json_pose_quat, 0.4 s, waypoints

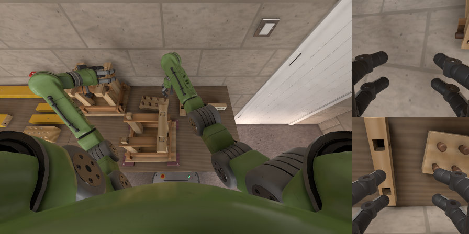R 603 23 164, 9 0 -100, -1 100 0, 57, tips 19 -37 146, 18 36 146, -18 36 146, -18 -37 146. L 582 342 348, 76 -38 -53, 36 92 -14, 55, tips 18 36 146, 18 -35 147, -18 -36 146, -18 36 146. Base. Head 0 63. Camera 98 3 820, 45 0 -89, 0 -100 0
{"right": {"position": [0.603, 0.023, 0.164], "rotation": [0.046, -0.004, 0.999, -0.001], "gripper": 0.057, "thumb": [0.019, -0.037, 0.146], "index": [0.018, 0.036, 0.146], "middle": [-0.018, 0.036, 0.146], "ring": [-0.018, -0.037, 0.146]}, "left": {"position": [0.582, 0.342, 0.348], "rotation": [0.460, 0.130, 0.866, -0.150], "gripper": 0.055, "thumb": [0.018, 0.036, 0.146], "index": [0.018, -0.035, 0.147], "middle": [-0.018, -0.036, 0.146], "ring": [-0.018, 0.036, 0.146]}, "base": [0.000, 0.000, 0.000], "head": [0.000, 1.100]}

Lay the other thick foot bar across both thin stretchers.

{"right": {"position": [0.638, -0.049, 0.068], "rotation": [0.132, 0.001, 0.991, 0.001], "index": [0.018, 0.037, 0.146], "middle": [-0.018, 0.037, 0.146]}}
